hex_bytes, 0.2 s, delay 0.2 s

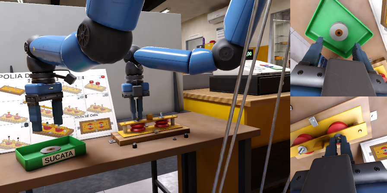R -39 163 782, 1 100 0, -97 1 -25, 13. L -298 141 625, 0 100 0, 37 0 93, 70. Base. Camera 245, -1 12 99, 100 5 0

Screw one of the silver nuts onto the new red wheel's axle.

7FB7FC8027F87FED94FEE800800800800800800428800800800
